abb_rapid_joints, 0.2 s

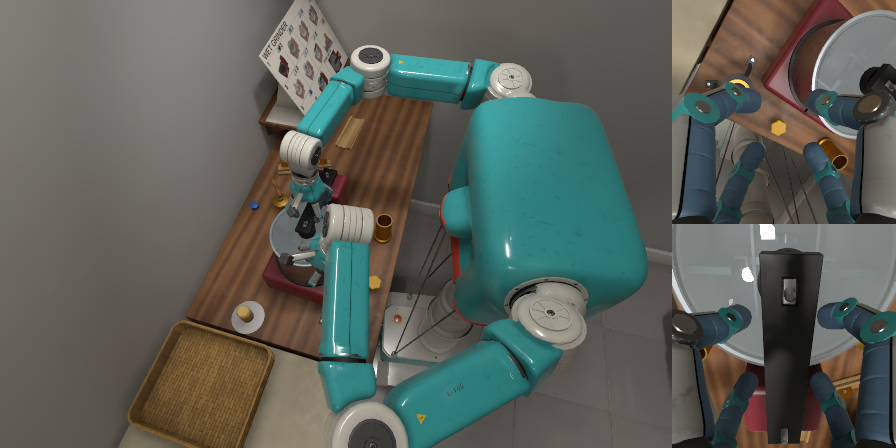R joints 90 29 -73 83 92 -90 127, 478 -44 1120, 2 0 -100, 56 -83 1, 63, tips 0 -38 122, 38 0 123, 0 39 123, -38 0 123. L joints 84 57 -58 123 86 -91 -116, 412 150 1199, 29 -10 -95, 89 -32 31, 46, tips 0 30 123, 30 0 123, 0 -30 123, -30 0 123. Torso joints 578. Base. Camera 305 456 1885, 11 -51 -85, -99 -13 -5
T_ROB_R: MoveAbsJ [89.8,28.7,-73.4,82.5,91.8,-89.7,127.5], vmax, fine, tool0;
T_ROB_R: g_MoveTo 63.0;
T_ROB_R: Set_thumb [0.0,-37.9,122.3];
T_ROB_R: Set_index [38.5,0.0,122.8];
T_ROB_R: Set_middle [0.0,38.5,123.0];
T_ROB_R: Set_ring [-38.0,0.0,122.7];
T_ROB_L: MoveAbsJ [83.8,56.5,-58.4,123.2,86.5,-91.2,-115.8], vmax, fine, tool0;
T_ROB_L: g_MoveTo 46.0;
T_ROB_L: Set_thumb [0.0,29.8,122.9];
T_ROB_L: Set_index [29.6,0.0,123.2];
T_ROB_L: Set_middle [0.0,-29.6,122.9];
T_ROB_L: Set_ring [-29.9,0.0,123.0];
Set_torso [578.2];
Set_base [0.0,0.0,0.0];

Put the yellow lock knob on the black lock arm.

T_ROB_R: MoveAbsJ [89.9,34.3,-71.6,97.9,87.4,-86.1,129.9], vmax, fine, tool0;
T_ROB_R: g_MoveTo 64.5;
T_ROB_R: Set_thumb [0.0,-38.9,122.3];
T_ROB_R: Set_index [39.4,0.0,122.8];
T_ROB_R: Set_middle [0.0,39.2,123.0];
T_ROB_R: Set_ring [-38.9,0.0,122.7];
T_ROB_L: MoveAbsJ [83.8,56.6,-58.3,123.2,86.5,-91.2,-115.8], vmax, fine, tool0;
T_ROB_L: g_MoveTo 45.8;
T_ROB_L: Set_thumb [0.0,29.9,122.7];
T_ROB_L: Set_index [29.7,0.0,123.0];
T_ROB_L: Set_middle [0.0,-29.9,122.6];
T_ROB_L: Set_ring [-29.6,0.0,122.9];
Set_base [0.2,0.0,0.0];
